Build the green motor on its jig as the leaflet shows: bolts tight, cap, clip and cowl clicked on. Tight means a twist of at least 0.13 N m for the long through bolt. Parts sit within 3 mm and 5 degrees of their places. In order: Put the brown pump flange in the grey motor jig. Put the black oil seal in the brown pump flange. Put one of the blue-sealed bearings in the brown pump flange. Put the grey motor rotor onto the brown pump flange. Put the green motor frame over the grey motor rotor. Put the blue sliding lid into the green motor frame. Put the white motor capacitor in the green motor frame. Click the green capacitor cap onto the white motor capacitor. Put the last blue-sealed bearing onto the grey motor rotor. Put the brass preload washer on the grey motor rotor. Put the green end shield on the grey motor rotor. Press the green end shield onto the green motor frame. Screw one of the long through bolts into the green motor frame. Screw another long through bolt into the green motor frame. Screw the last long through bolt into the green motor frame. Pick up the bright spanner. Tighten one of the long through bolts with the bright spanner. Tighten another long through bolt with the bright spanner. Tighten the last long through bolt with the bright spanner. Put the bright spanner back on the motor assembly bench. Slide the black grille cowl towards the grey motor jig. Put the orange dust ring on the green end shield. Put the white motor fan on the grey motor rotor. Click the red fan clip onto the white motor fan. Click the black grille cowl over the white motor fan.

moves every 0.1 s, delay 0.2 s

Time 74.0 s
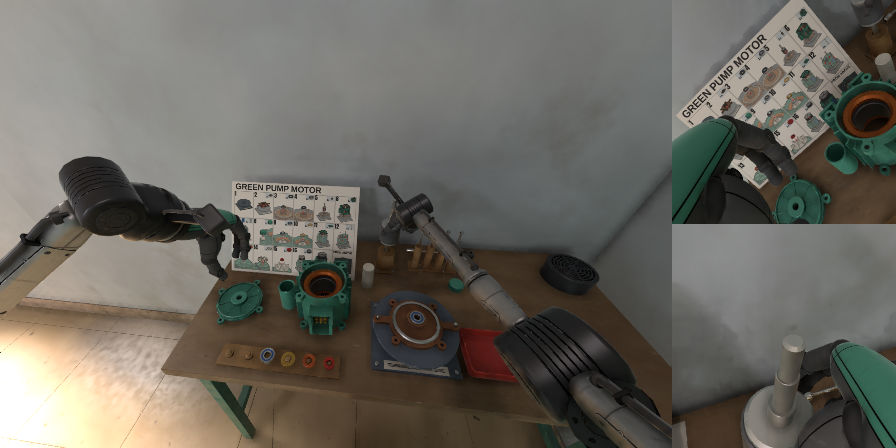C536 R539615402465587535572501569054t513509625i524577626m506579625r490542556l478542551e562573285 L450578328500600500476500403036t515479625i524428625m507428625r490460566l479460559e385570259

hold
hold
R500483498
R500471497
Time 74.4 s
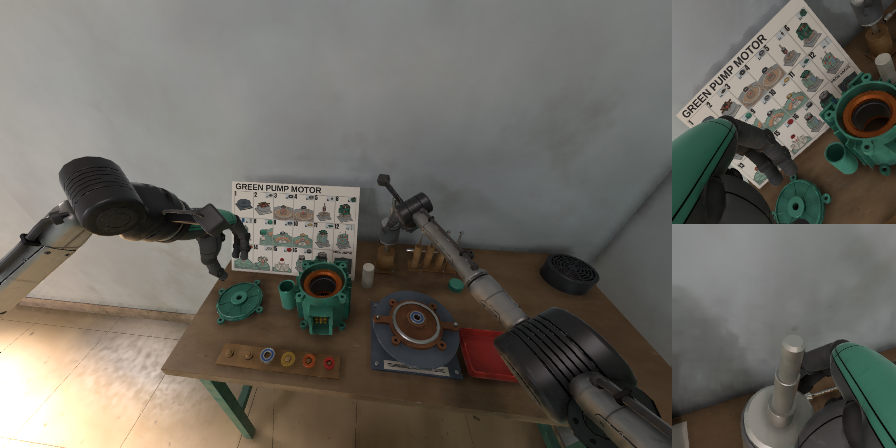C536 R539614402465587536572501569054t513509625i524577626m506579625r490542556l478542551e562573285 L450578328500600500476500403036t515479625i524428625m507428625r490460566l479460559e385570259

R501457492501498500500t506547486i498476494r500501499e514496500
R502454482500496500500e521500496
R504461467500491500500e531512485
R506472453499487501500e538520475
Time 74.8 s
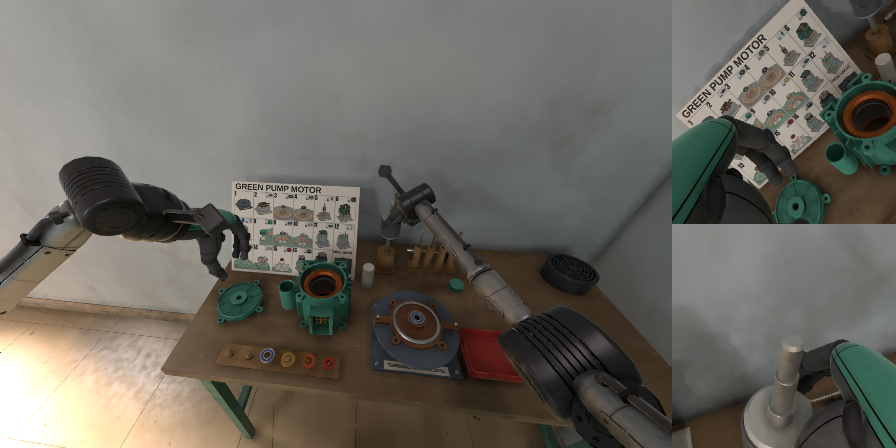C536 R539604400465587535571500570054t512509625i524577626m506579625r490542556l478542551e567573284 L450578328500600500476500403036t515479625i524428625m507428625r490460566l479460559e385570259

R508482444499485500500e542522468
R508484443499484500500e541517466
R507485444499484500500e538513465
R507485444499484501500e537508465
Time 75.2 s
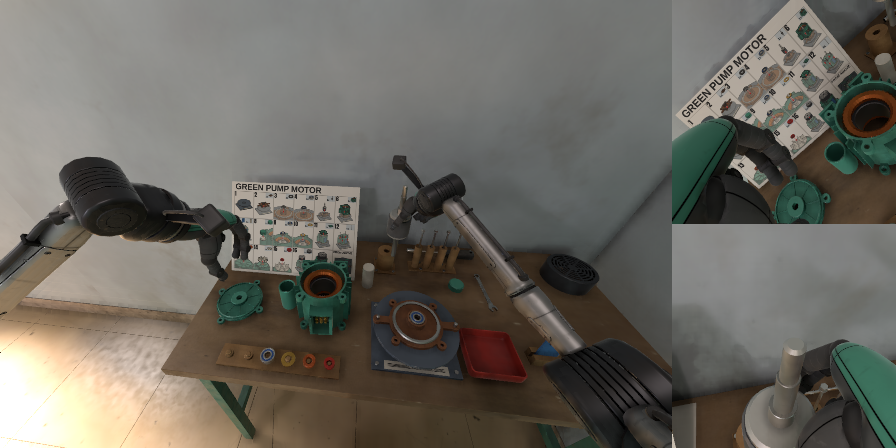C536 R541595383460587529559500581054t511510624i524577626m506579626r490543556l478542551e582581272 L450578328500600500476500403036t515479625i524428625m507428625r490460566l479460559e385570259

R507485444499484501500e536504464
R508486444499484500500t510547487e534500464
R508486446499484500500e532497464
R507487449499485500500e529495466
